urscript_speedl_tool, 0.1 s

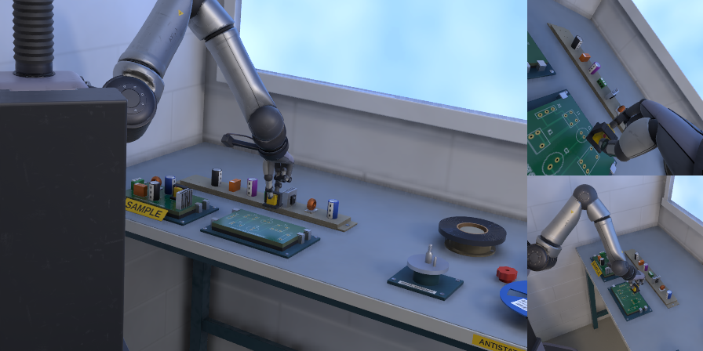R 61 617 1782, 0 100 1, 42 0 91, 12, tips 13 22 104, 13 56 105, 5 38 52, -9 36 47. Base. Camera 715, 2 31 95, 100 -6 0

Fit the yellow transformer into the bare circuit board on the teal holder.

speedl(in_tool([-0.023, -0.012, 0.080, 0.00, -0.02, 0.10]), a=5)
rq_move(255)
set_thumb([0.000, 0.000, 0.000])
set_index([0.000, 0.000, 0.000])
set_middle([0.000, 0.000, 0.000])
set_ring([0.000, 0.000, 0.000])
set_base([0.000, 0.000, 0.00])
